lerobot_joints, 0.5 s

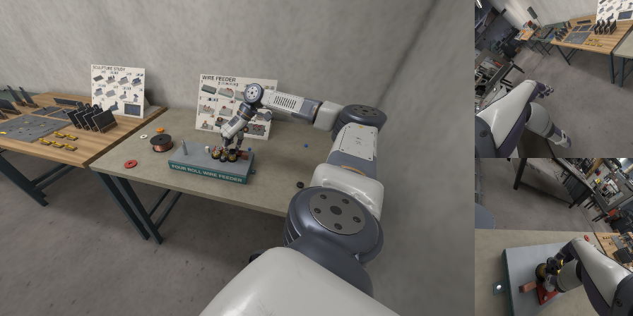R joints 87 92 -86 90 124 -76 -72, 431 -499 97, 3 -1 -100, 43 90 0, 11, tips 15 29 124, 15 63 126, 7 45 62, -10 43 56, -22 42 51. L joints 154 38 -111 51 108 -100 11, 514 367 574, 0 0 -100, -100 0 0, 96, tips 15 12 123, 21 -106 124, 4 -106 125, -13 -107 122, -28 -104 102. Torso joints 635. Base. Head -55 40. Camera 99 -69 507, 45 -63 -64, -81 -58 0
{"right_j1.pos": 86.7, "right_j2.pos": 92.5, "right_j3.pos": -85.8, "right_j4.pos": 90.3, "right_j5.pos": 124.4, "right_j6.pos": -75.5, "right_j7.pos": -71.8, "right_grip.pos": 11, "right_thumb_x.pos": 15.4, "right_thumb_y.pos": 28.7, "right_thumb_z.pos": 123.8, "right_index_x.pos": 15.1, "right_index_y.pos": 63.2, "right_index_z.pos": 125.7, "right_middle_x.pos": 6.9, "right_middle_y.pos": 45.3, "right_middle_z.pos": 62.5, "right_ring_x.pos": -9.7, "right_ring_y.pos": 43.1, "right_ring_z.pos": 55.7, "right_little_x.pos": -22.0, "right_little_y.pos": 41.7, "right_little_z.pos": 51.2, "left_j1.pos": 153.8, "left_j2.pos": 38.4, "left_j3.pos": -110.8, "left_j4.pos": 51.4, "left_j5.pos": 108.4, "left_j6.pos": -100.2, "left_j7.pos": 10.8, "left_grip.pos": 100, "left_thumb_x.pos": 15.0, "left_thumb_y.pos": 12.0, "left_thumb_z.pos": 123.1, "left_index_x.pos": 21.1, "left_index_y.pos": -105.7, "left_index_z.pos": 124.2, "left_middle_x.pos": 4.0, "left_middle_y.pos": -106.2, "left_middle_z.pos": 125.3, "left_ring_x.pos": -12.5, "left_ring_y.pos": -106.9, "left_ring_z.pos": 121.5, "left_little_x.pos": -28.1, "left_little_y.pos": -104.4, "left_little_z.pos": 102.2, "t1.pos": 634.8, "forward.pos": 0.0, "left.pos": 0.0, "turn_left.pos": 0.0, "pan.pos": -54.5, "tilt.pos": 39.6}

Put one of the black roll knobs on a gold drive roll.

{"right_j1.pos": 85.7, "right_j2.pos": 92.4, "right_j3.pos": -86.5, "right_j4.pos": 90.1, "right_j5.pos": 124.8, "right_j6.pos": -74.2, "right_j7.pos": -72.9, "right_grip.pos": 0, "right_thumb_x.pos": 15.4, "right_thumb_y.pos": 44.7, "right_thumb_z.pos": 119.8, "right_index_x.pos": 18.0, "right_index_y.pos": 45.6, "right_index_z.pos": 119.9, "right_middle_x.pos": 6.9, "right_middle_y.pos": 45.3, "right_middle_z.pos": 62.4, "right_ring_x.pos": -9.8, "right_ring_y.pos": 42.5, "right_ring_z.pos": 55.9, "right_little_x.pos": -21.4, "right_little_y.pos": 41.0, "right_little_z.pos": 51.5, "left_j1.pos": 153.7, "left_j2.pos": 38.3, "left_j3.pos": -110.8, "left_j4.pos": 51.3, "left_j5.pos": 108.4, "left_j6.pos": -100.2, "left_j7.pos": 10.9, "left_grip.pos": 100, "left_thumb_x.pos": 15.0, "left_thumb_y.pos": 12.0, "left_thumb_z.pos": 123.1, "left_index_x.pos": 21.1, "left_index_y.pos": -105.7, "left_index_z.pos": 124.2, "left_middle_x.pos": 4.0, "left_middle_y.pos": -106.2, "left_middle_z.pos": 125.3, "left_ring_x.pos": -12.5, "left_ring_y.pos": -106.9, "left_ring_z.pos": 121.5, "left_little_x.pos": -28.1, "left_little_y.pos": -104.4, "left_little_z.pos": 102.2, "t1.pos": 634.8, "forward.pos": 0.0, "left.pos": 0.1, "turn_left.pos": 0.0, "pan.pos": -54.4, "tilt.pos": 39.6}
